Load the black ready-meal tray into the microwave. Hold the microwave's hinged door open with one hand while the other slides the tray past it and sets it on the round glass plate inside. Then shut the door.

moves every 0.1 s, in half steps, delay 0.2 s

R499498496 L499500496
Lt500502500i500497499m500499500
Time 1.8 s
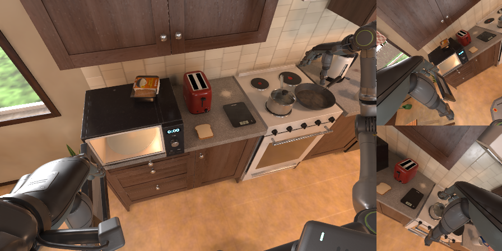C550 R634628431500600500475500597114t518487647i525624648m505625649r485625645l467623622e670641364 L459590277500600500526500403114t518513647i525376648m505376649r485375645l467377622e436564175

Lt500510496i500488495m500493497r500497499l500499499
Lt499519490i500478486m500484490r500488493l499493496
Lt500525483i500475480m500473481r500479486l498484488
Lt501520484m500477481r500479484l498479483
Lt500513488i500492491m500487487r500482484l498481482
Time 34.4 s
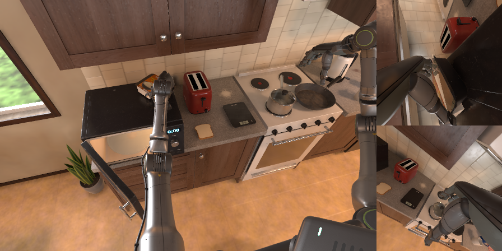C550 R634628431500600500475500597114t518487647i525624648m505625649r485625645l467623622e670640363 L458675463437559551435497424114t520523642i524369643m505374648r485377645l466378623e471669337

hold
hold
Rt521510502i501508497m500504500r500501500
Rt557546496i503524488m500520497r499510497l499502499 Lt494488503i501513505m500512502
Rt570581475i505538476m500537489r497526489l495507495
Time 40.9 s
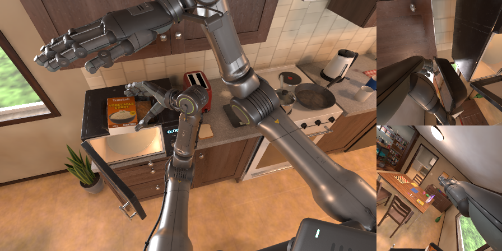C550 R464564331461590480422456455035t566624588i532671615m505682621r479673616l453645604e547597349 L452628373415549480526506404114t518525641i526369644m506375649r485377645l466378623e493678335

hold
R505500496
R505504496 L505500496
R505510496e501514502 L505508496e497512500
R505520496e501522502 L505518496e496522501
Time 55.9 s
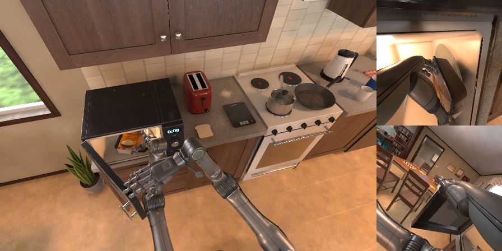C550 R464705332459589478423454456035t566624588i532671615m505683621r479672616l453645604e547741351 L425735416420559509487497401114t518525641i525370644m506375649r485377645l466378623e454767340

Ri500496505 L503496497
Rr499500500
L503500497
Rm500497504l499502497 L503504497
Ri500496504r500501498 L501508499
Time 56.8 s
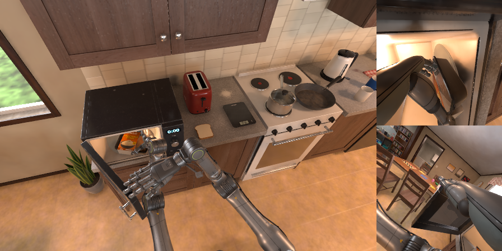C550 R464705332459589478423454456035t566624588i532671615m505683621r478674614l453644604e547741351 L425737416420559509487497401114t518525641i525370644m506375649r485377645l466378623e454769340

L503512497
R504498498500500500500m500496505 L503494500
R503500500m500495505
R503500500m500496505
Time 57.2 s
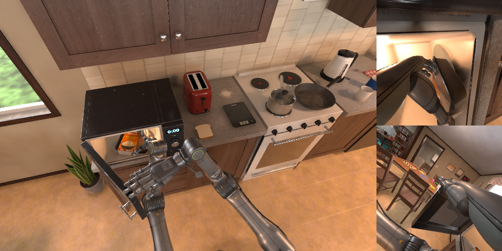C550 R464705331459589478423454456035t566624588i531670615m505682621r479673615l453644604e547741351 L425739415420559509487498401114t516525641i524369644m506375649r485377645l466378623e454771340

Ri500496504m500497503
Ri500496504m500499502 Lt498489503i501513504
Ri500497503m500498502 L503496497
Ri501498503m501499502 L503498497t504495503i500506503m499505501
Rm501499501 Lt499500500i500499500m499500500
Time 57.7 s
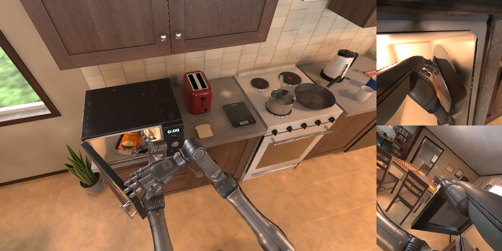C550 R464705332458588478424452456033t566624588i531669617m505681623r479673616l453644604e547741351 L425738416420559509487497401114t517525641i525370644m506375649r485377645l466378623e454770340

Li500499500m500499500r500499500
Ri500498503m500499501 Lt498500499i500501500m500499499l500499499
Ri500498502 Lt499500499i500500499r500498500
Ri500498502m500499501 Lt498500499m500499499l500498499
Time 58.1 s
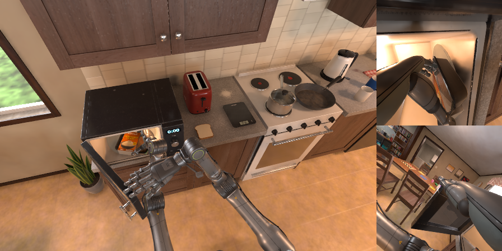C550 R464705332458588478423453456034t566624588i532670616m505682622r479673616l453644604e547741351 L425738416420559509487497401114t518527640i525367643m506374649r485376645l466378623e454770340

Ri500496504m500499501 Lt500504497i500495496m500495497r500495497l499492495
Ri500498502 Lt502508495i500489492m499489493r500492495l500487491
Lt500510493i500486490m499488491r500481488l500483487
Rm500500501 Lt501504497i500491493m499490492r500486490
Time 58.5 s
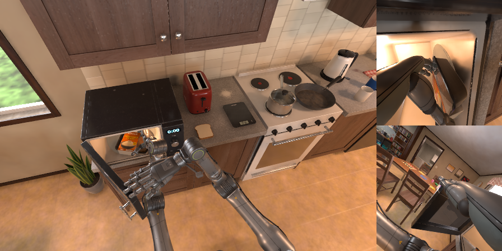C550 R464705332458588478423453456034t566624588i532670616m505682622r479673616l453644604e547741351 L425738416419559509487497401114t517529638i525364640m506370647r485373643l466376622e454771340

Ri500498502 Lt500501499i500497498m500491493
Rm500499500 Lt500498501i500501501r500495496l499495495
Ri500498502m500500499 Lt500499501i500502502m500496497l499496496
Rm500500499
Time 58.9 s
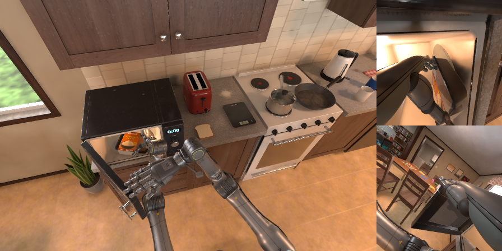C550 R464705332459588478423453456035t566624588i532670616m505683622r479673616l453644604e547741351 L425738416419559509487497401114t518536633i525353632m505357636r485357633l467361610e454771340

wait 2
Ri500499501m500501498
Rm500501497
Rm500501497
Rm500501497 L500498500
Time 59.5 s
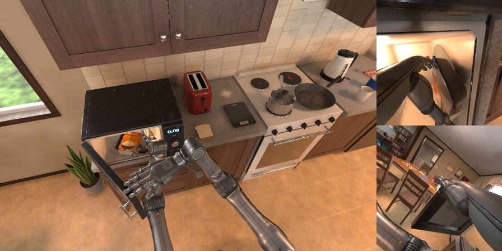C550 R464705332458588478423453456034t566624588i532670616m505682623r479673616l453644604e547741351 L425738416419559509487497401114t518535634i525355634m505354634r485354631l466358607e454771340

Ri501500501m500502496
Rm500503494
Rm500504493
Ri500497502m500504492
Ri500496503
Ri500498501m500503495 L504496498
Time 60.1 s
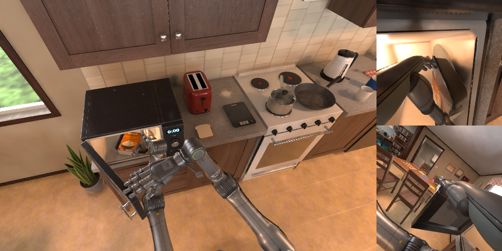C550 R464705332459588478423453456036t566624588i532671615m505683621r479673616l453644604e547741351 L425738416419559509487497401114t518535634i525355634m505354634r485354631l466358607e454770340

R504502498i500499500m500498503 L504494496506500500500
R504504498i500500501 L505490494510502498500
Ri500500501m500496506 L507486490517502499500
R501502499 L507482487521504498500
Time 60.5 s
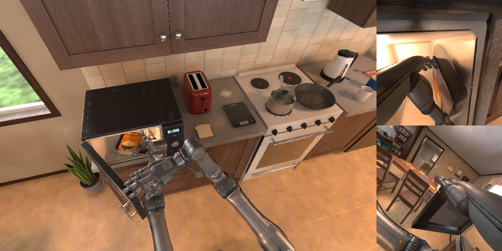C550 R464705332459588478423453456037t566624588i532671614m505686617r479673615l453644604e547741351 L425738416420559510487498401114t518535634i525355634m505354634r485354631l466358607e454771340

Ri500497503r500499501 L509480484527504497500
Rm500498502 L511478483531506496500
Rr500499502 L513478482532508494500
Ri499497503m500498502 L513480482532508494500
